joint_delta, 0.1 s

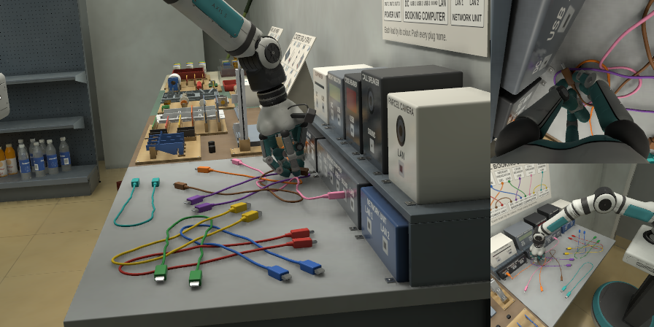R joints -33 67 62 -8 38 -122, 692 388 32, 24 6 -97, -92 33 -21, 30, tips 0 28 100, 13 -4 149, 12 17 147, -12 16 146, -12 -7 149. Torso joints 710. Base. Camera 522 -1011 379, 4 97 -23, 100 -6 -7

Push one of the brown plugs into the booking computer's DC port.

R487480540434475515501t500500500i491501496m501501500r500500500l509500496 B500500500
